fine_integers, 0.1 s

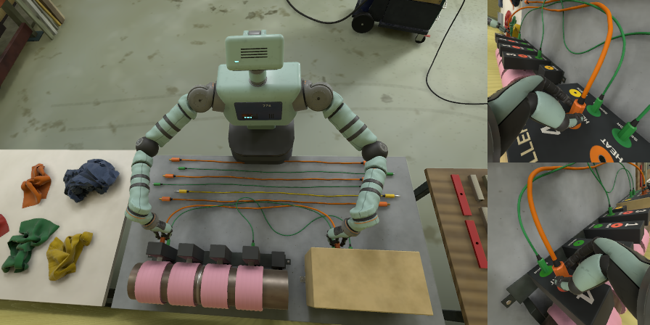R 574 -386 975, 43 -32 -85, -3 93 -36, 9, tips 14 25 104, 14 54 106, 5 38 53. L 572 307 978, 44 23 -87, 3 96 26, 9, tips 15 -25 104, 13 -55 106, 6 -37 53. Base. Camera 763 61 2059, -44 -11 -89, -6 99 -9
57438,-38588,97548,-1448,26645,-4889,898,1426,2457,10399,1365,5446,10576,524,3784,5291,57157,30665,97790,1193,26731,3496,872,1511,-2476,10437,1264,-5484,10594,586,-3732,5325,0,0,0

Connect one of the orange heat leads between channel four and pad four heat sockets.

56422,-38634,98769,-919,26469,-4984,1171,1426,2157,10399,1465,5546,10576,522,3791,5289,55934,31368,99523,698,26621,3604,1104,1511,-2176,10437,1264,-5584,10594,584,-3737,5321,4,-1,-2
